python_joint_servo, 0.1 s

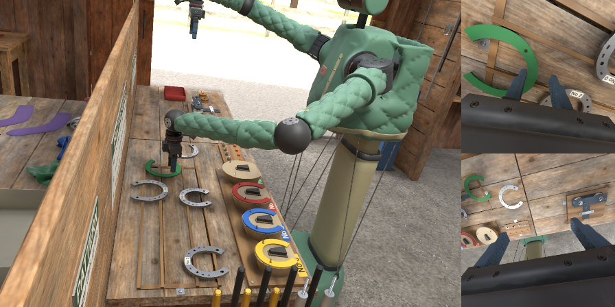R joints 111 51 -95 104 -75 98 -127, 757 -271 1369, 0 0 -100, 0 -100 0, 110. L joints 72 38 -90 87 -104 78 59, 845 188 902, -1 0 -100, -14 99 0, 40. Torso joints 826. Base. Camera 977 1530 1664, -24 -86 -44, -97 19 15
right.servo_j([1.937, 0.893, -1.654, 1.807, -1.307, 1.711, -2.219])
right.gripper.move(0.110)
left.servo_j([1.249, 0.655, -1.573, 1.511, -1.814, 1.357, 1.022])
left.gripper.move(0.040)
torso.move(0.826)
base.move(0.000, 0.000, 0.000)

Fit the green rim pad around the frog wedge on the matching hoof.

right.servo_j([1.939, 0.895, -1.653, 1.811, -1.306, 1.711, -2.216])
left.servo_j([1.243, 0.620, -1.571, 1.453, -1.822, 1.345, 1.020])
